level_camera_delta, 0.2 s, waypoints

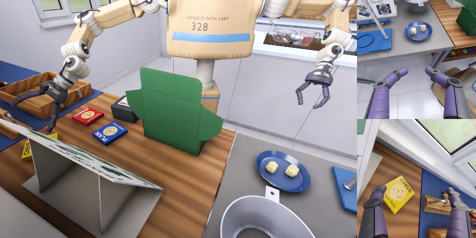R -517 378 492, -62 56 -55, -77 -56 30, 126, tips 0 -74 146, 0 74 147. L 553 376 605, -40 70 -60, -83 0 56, 36, tips 0 27 146, 0 -25 146. Base. Camera 1319, 1 61 79, 100 -2 0

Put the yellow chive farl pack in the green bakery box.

R497526503486532467500t500500500i500500500 L500500500500500500501t500500499i500500500 B500500500
